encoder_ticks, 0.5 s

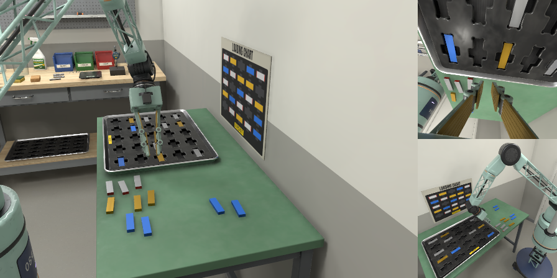R joints -52 49 102 -24 60 -20, 517 431 83, 1 -57 -82, 100 0 1, 26. Torso joints 227. Base. Camera 380 -812 651, 26 88 -39, 96 -28 0
1455,2604,3205,1774,2732,1821,26,227,0,0,2048

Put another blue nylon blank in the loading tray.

1510,2550,3376,1705,2625,1860,26,227,0,0,2048
